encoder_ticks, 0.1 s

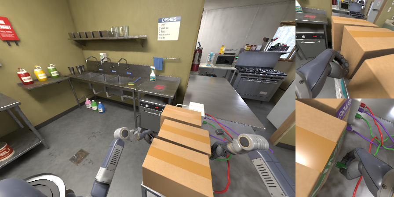R joints 42 52 -56 78 50 -85 31, 561 -210 66, -29 34 -89, 94 -9 -34, 11, tips 16 32 123, 23 60 126, 5 57 124, -10 41 57, -22 41 52. L joints 34 21 -27 93 52 -74 9, 528 122 75, -4 -70 -71, -100 6 0, 2, tips 15 -38 124, 23 -53 124, 6 -56 125, -10 -40 66, -22 -39 59. Torso joints 641. Base. Camera 121 29 638, 82 29 -49, 33 -94 0
2523,2645,1416,2936,2620,1077,2405,11,16,32,123,23,60,126,5,57,124,-10,41,57,-22,41,52,2430,2282,1745,3110,2638,1204,2156,2,15,-38,124,23,-53,124,6,-56,125,-10,-40,66,-22,-39,59,641,0,0,2048

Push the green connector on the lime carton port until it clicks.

2514,2639,1412,2949,2622,1074,2418,0,20,76,97,18,31,111,5,36,112,-10,42,56,-22,42,51,2421,2277,1739,3115,2634,1210,2164,4,15,-38,124,24,-57,125,6,-55,125,-10,-40,65,-21,-39,59,641,0,0,2048
